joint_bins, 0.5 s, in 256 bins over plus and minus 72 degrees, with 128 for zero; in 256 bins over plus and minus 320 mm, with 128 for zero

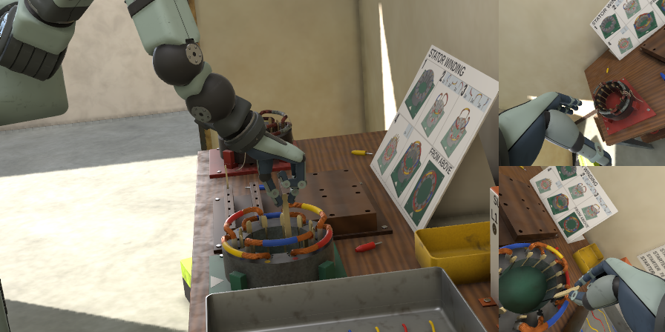R joints 149 36 -53 117 -36 6 -50, 371 -490 161, 1 1 -100, 100 -9 1, 1, tips 13 30 104, 13 49 105, 5 37 61, -8 34 54. L joints 168 -12 -20 138 -23 4 -7, 424 234 298, 1 0 -100, -100 0 -1, 81, tips 13 10 103, 18 -89 104, 3 -89 105, -11 -90 102. Torso joints 782. Base. Camera -48 -1507 574, 32 89 -31, 92 -37 -10

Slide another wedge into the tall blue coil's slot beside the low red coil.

126 130 129 127 128 130 128 2 128 128 128 128 128 128 128 128 128 128 128 128 128 128 128 128 128 128 128 255 128 128 128 128 128 128 128 128 128 128 128 128 128 128 128 128
